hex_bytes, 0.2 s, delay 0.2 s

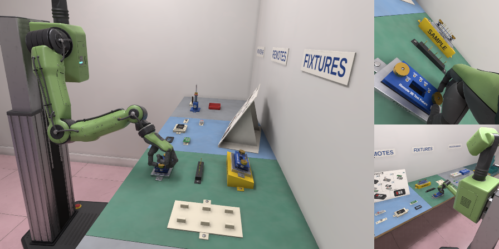R -78 448 821, -5 97 -23, 98 0 -19, 16, tips 17 25 106, 17 69 108, 6 43 74, -10 40 65. Base. Camera 475, 1 31 95, 100 -4 0

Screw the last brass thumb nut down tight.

8008008007E57B5799D57800800800800800800800800800800800800800800800
